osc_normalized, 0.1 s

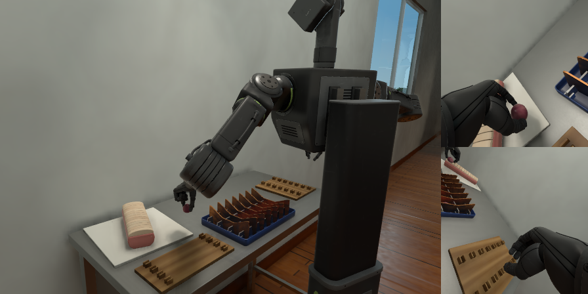R 436 -370 191, 18 19 -97, 68 68 26, 15, tips 13 26 105, 18 54 105, 4 53 105, -11 54 102, -24 55 91. L 300 351 119, 0 1 -100, -97 -25 0, 16, tips 14 -20 104, 13 -60 105, 6 -38 54, -8 -36 48, -18 -34 44. Base. Camera -632 696 572, 87 -44 -23, -45 -89 2

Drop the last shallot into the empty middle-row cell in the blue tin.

[0.000, 0.000, 0.000, 0.000, 0.000, 0.000, 0.62, 0.000, 0.000, 0.000, 0.000, 0.000, 0.000, 0.000, 0.000, 0.000, 0.000, 0.000, 0.000, 0.000, 0.000, 0.000, -0.025, -0.149, -0.003, -0.001, -0.001, -0.083, 0.98, 0.000, 0.000, 0.000, 0.000, 0.000, 0.000, 0.000, 0.000, 0.000, 0.000, 0.000, 0.000, 0.000, 0.000, 0.000, 0.000, 0.000, 0.000]
